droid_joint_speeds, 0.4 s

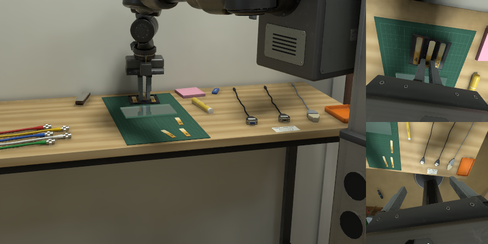R joints 121 5 -81 131 -77 30 -139, 315 -35 306, 0 0 -100, 0 -100 0, 110. L joints 84 6 -106 47 -70 5 108, 659 138 23, 7 -3 -100, -44 -90 0, 11. Torso joints 712. Base. Camera -847 1077 555, 77 -55 -33, -58 -81 1

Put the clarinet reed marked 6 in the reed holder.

[0.00, 0.00, 0.00, 0.00, 0.00, 0.00, 0.00, 0.00, -0.02, -0.04, -0.03, -0.10, 0.01, 0.04, -0.04, 0.93, 0.000, 0.000, 0.000, 0.000]
